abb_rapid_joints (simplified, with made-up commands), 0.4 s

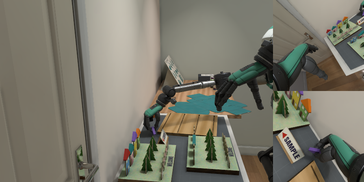R joints 81 24 -76 57 70 -51 5, 696 -103 50, 1 0 -100, 88 47 0, 8, tips 15 34 124, 24 57 126, 6 57 125, -10 40 60, -21 40 54. L joints 23 71 42 119 82 -115 17, 348 431 360, -1 1 -100, -100 -1 1, 96, tips 15 12 123, 21 -106 124, 4 -106 125, -13 -107 122, -28 -104 102. Torso joints 241. Base. Camera 485 1252 621, 20 -95 -25, -98 -20 -4
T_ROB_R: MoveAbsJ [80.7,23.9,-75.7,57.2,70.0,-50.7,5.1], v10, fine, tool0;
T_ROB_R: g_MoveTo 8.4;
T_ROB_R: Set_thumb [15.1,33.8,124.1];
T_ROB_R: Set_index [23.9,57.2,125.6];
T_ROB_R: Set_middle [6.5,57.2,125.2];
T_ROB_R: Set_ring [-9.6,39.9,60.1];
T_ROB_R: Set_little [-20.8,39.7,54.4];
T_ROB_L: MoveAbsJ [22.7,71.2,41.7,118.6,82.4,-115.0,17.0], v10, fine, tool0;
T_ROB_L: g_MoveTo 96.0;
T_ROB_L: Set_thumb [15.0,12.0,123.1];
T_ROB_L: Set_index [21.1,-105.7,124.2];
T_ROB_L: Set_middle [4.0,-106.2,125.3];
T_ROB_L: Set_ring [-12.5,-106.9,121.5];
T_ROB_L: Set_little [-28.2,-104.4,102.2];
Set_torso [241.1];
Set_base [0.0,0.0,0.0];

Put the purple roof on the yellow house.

T_ROB_R: MoveAbsJ [87.6,28.0,-76.0,71.8,64.1,-62.1,24.6], v300, fine, tool0;
T_ROB_R: g_MoveTo 0.0;
T_ROB_R: Set_thumb [16.1,45.9,120.2];
T_ROB_R: Set_index [22.7,50.8,123.5];
T_ROB_R: Set_middle [5.5,51.4,122.2];
T_ROB_R: Set_ring [-10.5,41.5,56.3];
T_ROB_R: Set_little [-21.1,40.6,51.1];
T_ROB_L: MoveAbsJ [22.7,71.3,41.7,118.6,82.4,-115.0,17.0], v10, fine, tool0;
Set_base [0.0,0.1,0.0];
